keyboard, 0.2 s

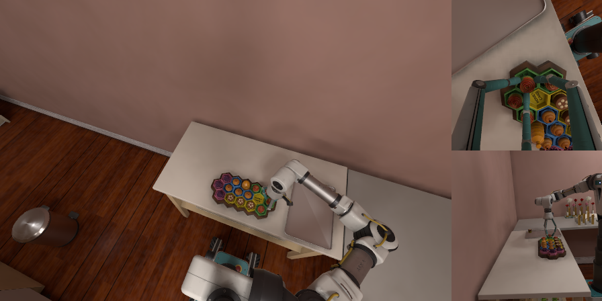R 228 1027 308, 0 100 0, -99 0 -16, 32, tips 0 -22 199, 21 12 200, -19 11 200. Base. Camera 1088, 0 86 52, 100 0 0

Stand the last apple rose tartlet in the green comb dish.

> f7 x15
